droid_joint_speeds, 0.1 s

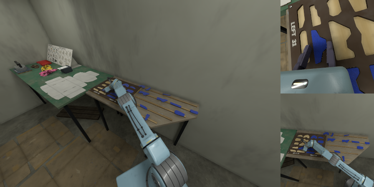R joints -6 75 -20 32 58 43 105, 919 91 35, 71 39 -59, 48 -88 0, 45. Torso joints 419. Head -26 38. Camera 17 147 619, 71 -35 -62, -44 -90 0

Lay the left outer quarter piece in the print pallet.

[-0.02, -0.09, -0.08, 0.01, -0.10, 0.10, 0.09, 0.38, 0.000, 0.00, 0.00]
